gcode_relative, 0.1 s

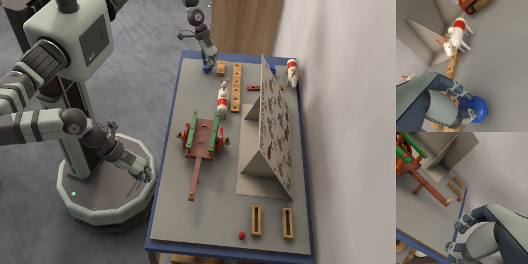R 469 -333 184, 8 0 -100, 99 9 8, 24, tips 13 21 105, 20 57 105, 6 58 105, -8 34 55. L 409 340 59, -1 0 -100, -89 45 1, 15, tips 13 -23 105, 20 -48 105, 6 -53 105, -8 -35 51. Base. Camera 859 -834 1171, -24 58 -78, 92 40 2

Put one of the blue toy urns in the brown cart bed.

T2 G91 G1 X0.0 Y0.0 Z0.0 A0.0 B0.0 C0.0 S0.1
